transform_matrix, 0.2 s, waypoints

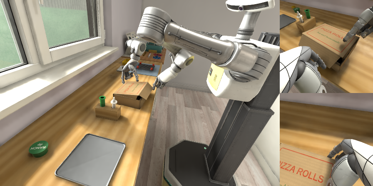R 609 -9 78, -39 47 -80, 86 -13 -49, 57, tips 11 3 134, 17 106 134, 7 47 80, -11 43 71. L 421 -15 81, 18 -48 -86, -62 -73 27, 51, tips 11 -4 134, 15 -96 136, 6 -47 81, -11 -43 71. Base. Camera 400 825 468, 15 -86 -48, -98 -21 7
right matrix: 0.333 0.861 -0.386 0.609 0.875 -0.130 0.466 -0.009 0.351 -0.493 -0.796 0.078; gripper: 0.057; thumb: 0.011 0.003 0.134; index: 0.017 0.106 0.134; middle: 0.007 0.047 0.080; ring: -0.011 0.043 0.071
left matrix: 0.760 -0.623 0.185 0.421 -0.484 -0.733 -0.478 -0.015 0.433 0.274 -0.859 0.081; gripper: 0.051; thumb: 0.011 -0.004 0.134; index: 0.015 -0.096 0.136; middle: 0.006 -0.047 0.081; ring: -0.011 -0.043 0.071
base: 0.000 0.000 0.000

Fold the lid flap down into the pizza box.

right matrix: 0.355 0.827 -0.436 0.608 0.872 -0.124 0.474 -0.008 0.338 -0.548 -0.765 0.079; gripper: 0.041; index: 0.016 0.094 0.136
left matrix: 0.742 -0.630 0.229 0.430 -0.461 -0.728 -0.507 -0.016 0.487 0.271 -0.831 0.086; gripper: 0.054; index: 0.018 -0.103 0.135; middle: 0.006 -0.047 0.080
